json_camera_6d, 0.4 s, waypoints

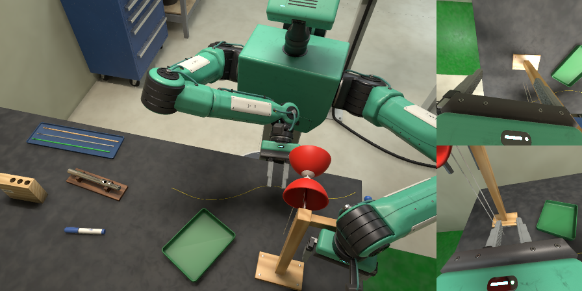R 169 112 917, -14 97 -18, -99 -11 13, 30. L 260 276 722, 2 61 79, -92 -29 25, 110. Camera 1015, -2 -61 -79
{"right": {"position": [0.169, 0.112, 0.917], "rotation": [-0.104, -0.197, -0.975, -0.985, -0.114, 0.128], "gripper": 0.030}, "left": {"position": [0.260, 0.276, 0.722], "rotation": [-0.383, 0.734, -0.560, -0.924, -0.293, 0.247], "gripper": 0.110}}

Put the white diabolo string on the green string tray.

{"right": {"position": [0.202, 0.121, 0.912], "rotation": [-0.068, -0.310, -0.948, -0.989, -0.101, 0.104], "gripper": 0.030}, "left": {"position": [0.260, 0.276, 0.722], "rotation": [-0.383, 0.733, -0.562, -0.923, -0.293, 0.248], "gripper": 0.110}}
